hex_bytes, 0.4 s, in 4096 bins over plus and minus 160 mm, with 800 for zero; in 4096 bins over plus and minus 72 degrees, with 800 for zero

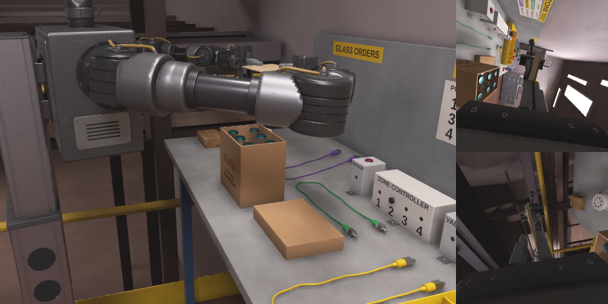R 156 172 1172, -45 0 89, 0 100 0, 20. L 94 172 1298, 45 0 -89, 0 -100 0, 2. Base. Camera 504, 0 33 94, 100 0 0

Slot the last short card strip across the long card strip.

7F98038E3800800800D1F800800800800800800FFD800800800
